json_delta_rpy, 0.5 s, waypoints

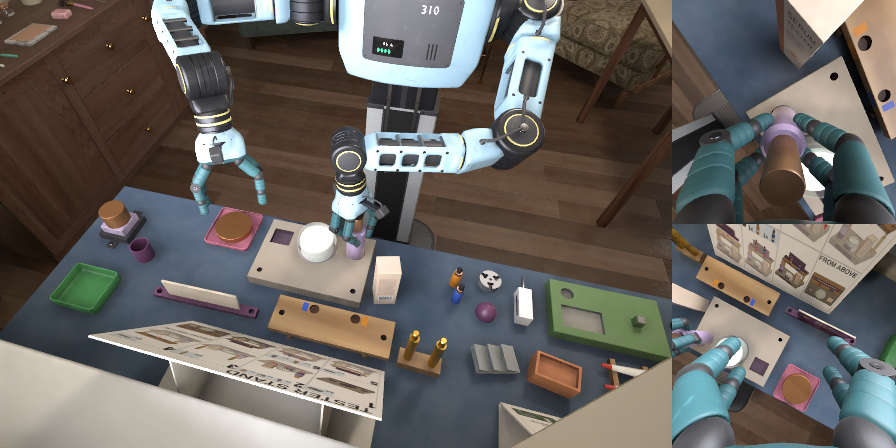R 524 -261 253, 32 17 -93, 46 -89 0, 89, tips 19 -53 131, 19 53 131, -19 53 131, -19 -53 131. L 437 -39 104, 8 12 -99, 85 -53 0, 19, tips 19 17 130, 19 -19 130, -19 -18 131, -19 17 130. Base. Camera 967 46 792, -61 -15 -77, -23 97 0

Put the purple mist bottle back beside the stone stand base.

{"right": {"position": {"x": 0.3, "y": -0.3, "z": 0.0}, "rotation": {"roll": -0.1, "pitch": -0.1, "yaw": 0.0}, "grip": 0.79, "thumb": {"thumb_x": -0.3, "thumb_y": -0.4, "thumb_z": 0.4}, "index": {"index_x": 0.0, "index_y": -0.3, "index_z": 0.0}, "middle": {"middle_x": 0.0, "middle_y": 0.6, "middle_z": 0.0}, "ring": {"ring_x": 0.0, "ring_y": -0.2, "ring_z": 0.1}}, "left": {"position": {"x": 0.1, "y": -0.5, "z": -13.2}, "rotation": {"roll": -0.1, "pitch": 0.0, "yaw": 0.0}, "grip": 0.04, "thumb": {"thumb_x": -1.0, "thumb_y": -16.0, "thumb_z": -6.0}, "index": {"index_x": 1.0, "index_y": 27.0, "index_z": -13.0}, "middle": {"middle_x": 1.0, "middle_y": 28.0, "middle_z": -14.0}, "ring": {"ring_x": 1.0, "ring_y": -26.0, "ring_z": -13.0}}, "base": {"forward": -0.1, "left": 0.0, "turn_left": 0.0}}
